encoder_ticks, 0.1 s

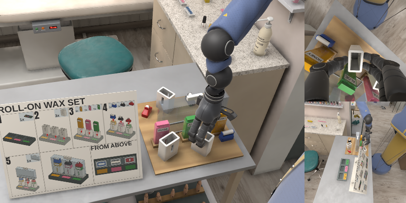R joints 96 38 -126 133 -61 -18 83, 491 -174 947, 0 2 -100, -11 99 2, 37, tips 0 -30 177, 15 30 178, -15 30 178. Torso joints 872. Base. Camera 119 511 1831, 48 -53 -70, -71 -71 5
3141,2475,615,3560,1354,1846,2988,37,0,-30,177,15,30,178,-15,30,178,872,0,0,2048

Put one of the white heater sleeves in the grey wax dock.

3141,2475,615,3559,1354,1846,2988,20,0,-18,173,15,21,176,-15,21,176,872,0,0,2048
